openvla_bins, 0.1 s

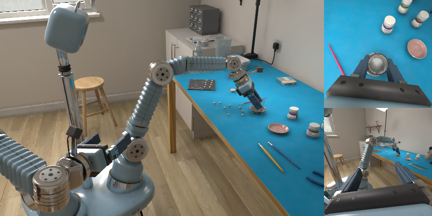R -140 86 780, 40 -36 84, 89 -5 -45, 94. L 441 -21 1302, 62 77 19, -30 44 -84, 50. Camera 634, -3 -89 -45

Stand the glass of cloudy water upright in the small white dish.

128 128 128 128 128 128 255 123 129 125 128 128 128 109
